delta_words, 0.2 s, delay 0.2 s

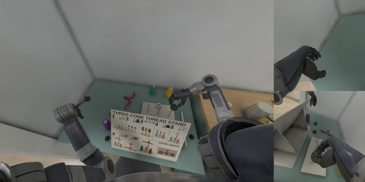R 255 541 305, -12 95 -30, -94 -1 35, 17, tips 16 30 124, 24 61 125, 6 62 125, -10 43 56, -22 42 51. L -379 567 255, 0 100 0, 76 0 -65, 50, tips 15 -15 124, 21 -79 126, 4 -79 125, -12 -80 122, -27 -82 109. Base. Camera 719, 0 78 62, 100 0 0

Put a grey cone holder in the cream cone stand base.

R down 15 near 1 tipaway 1 close 15t501515496i499493498m500492497r500500500l501500500 L right 0 open 1t500500500i500500500m500500500r500500500 B500500500
